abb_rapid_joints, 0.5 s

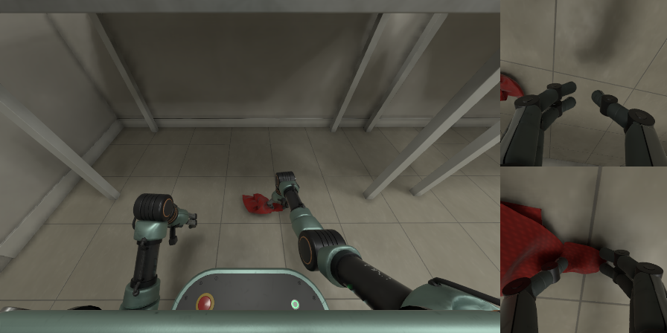R joints 30 -9 47 -8 -77 87, 554 -147 18, 0 0 -100, 17 -98 0, 42, tips 0 -30 145, 12 29 147, -12 29 147. L joints -9 4 130 4 -109 -77, 384 247 196, 21 0 -98, -17 98 -4, 20, tips 0 19 146, 12 -18 146, -12 -18 146. Torso joints 60. Base. Head 0 49. Camera 129 0 819, 66 0 -75, 0 -100 0
T_ROB_R: MoveAbsJ [30.0,-9.3,46.9,-8.4,-77.2,86.6], vmax, fine, tool0;
T_ROB_R: g_MoveTo 41.8;
T_ROB_R: Set_thumb [0.0,-29.9,145.3];
T_ROB_R: Set_index [11.5,28.9,147.0];
T_ROB_R: Set_middle [-11.5,29.3,146.8];
T_ROB_L: MoveAbsJ [-9.1,3.9,130.2,3.9,-109.0,-77.3], vmax, fine, tool0;
T_ROB_L: g_MoveTo 20.0;
T_ROB_L: Set_thumb [0.0,19.4,145.5];
T_ROB_L: Set_index [11.5,-17.6,146.3];
T_ROB_L: Set_middle [-11.5,-17.8,146.4];
Set_torso [60.4];
Set_base [0.0,0.0,0.0];
Set_head [0.0,48.6];

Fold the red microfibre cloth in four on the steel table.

T_ROB_R: MoveAbsJ [30.0,-9.3,46.5,-8.2,-76.8,86.5], vmax, fine, tool0;
T_ROB_R: g_MoveTo 24.3;
T_ROB_R: Set_thumb [0.0,-21.0,145.4];
T_ROB_R: Set_index [11.5,17.6,147.0];
T_ROB_R: Set_middle [-11.5,21.9,146.8];
T_ROB_L: MoveAbsJ [-9.0,3.9,130.2,3.9,-109.0,-77.4], vmax, fine, tool0;
T_ROB_L: Set_index [11.5,-17.7,146.3];
T_ROB_L: Set_middle [-11.5,-17.9,146.3];
